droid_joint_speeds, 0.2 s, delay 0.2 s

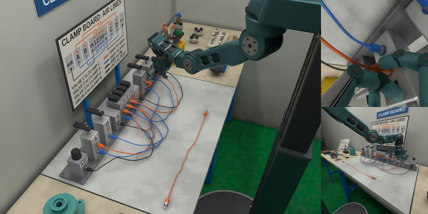R joints 27 47 47 -21 -102 -31, 589 -308 78, 41 -21 -89, 91 15 38, 24, tips 0 29 104, 14 8 134, -14 8 135. Torso joints 744. Base. Camera 29 923 973, 31 -71 -64, -92 -40 0

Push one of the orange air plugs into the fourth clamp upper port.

[0.00, -0.41, 1.05, -0.02, -0.22, -0.09, 0.84, 0.000, -0.072, 0.066, 0.024, 0.015, 0.005, -0.024, 0.015, 0.004, 0.000, -0.002, 0.000, 0.00]
